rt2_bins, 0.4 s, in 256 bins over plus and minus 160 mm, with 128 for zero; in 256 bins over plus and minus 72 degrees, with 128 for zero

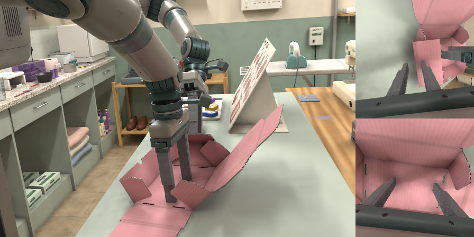R 556 -43 15, 7 -1 -100, -9 -100 0, 99. L 560 140 68, 6 -55 -83, -8 -83 55, 34. Base. Camera 763 -778 406, -25 92 -29, 97 24 -7

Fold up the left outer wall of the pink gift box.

0 128 126 161 128 128 126 57 127 109 131 123 128 128 204 128 128 128
